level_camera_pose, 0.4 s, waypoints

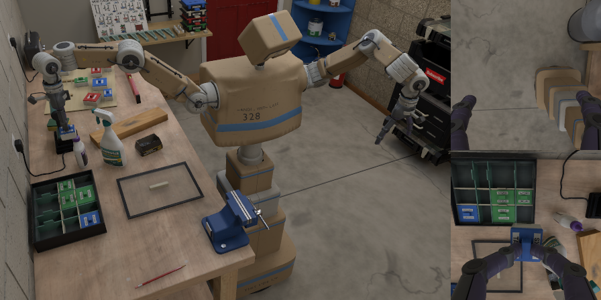R -549 776 1077, 0 100 0, -37 0 93, 5, tips 0 -11 146, 0 11 146. L 646 818 1103, 0 100 0, -92 0 -39, 126, tips 0 75 146, 0 -74 147. Base. Camera 1965, 1 63 78, 100 -2 0
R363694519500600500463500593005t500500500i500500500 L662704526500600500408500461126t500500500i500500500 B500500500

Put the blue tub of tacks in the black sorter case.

R364725491500600500461500592000t500521488i500469481
